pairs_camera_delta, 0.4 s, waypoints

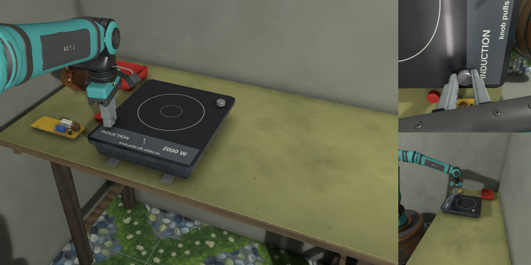R -231 -35 983, -2 80 59, -16 58 -79, 23. Base. Camera 639, 1 -80 -59

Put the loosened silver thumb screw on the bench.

position x=+0 y=-2 z=-1 rotation rx=+0.7 ry=-45.4 rz=-33.5 grip=-23 | base forward=+1 left=+0 turn_left=+0.0
